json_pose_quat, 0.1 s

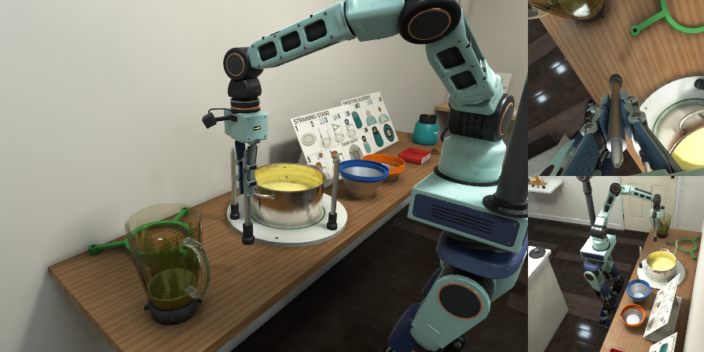R 405 382 222, -1 0 -100, 97 -25 -1, 14. Base. Camera -152 932 564, 63 -68 -37, -74 -67 0
{"arm": {"position": [0.405, 0.382, 0.222], "rotation": [0.004, -0.789, -0.614, 0.001], "gripper": 0.014}, "base": [0.000, 0.000, 0.000]}

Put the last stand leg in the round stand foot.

{"arm": {"position": [0.416, 0.362, 0.235], "rotation": [0.004, -0.727, -0.687, 0.001], "gripper": 0.001}}
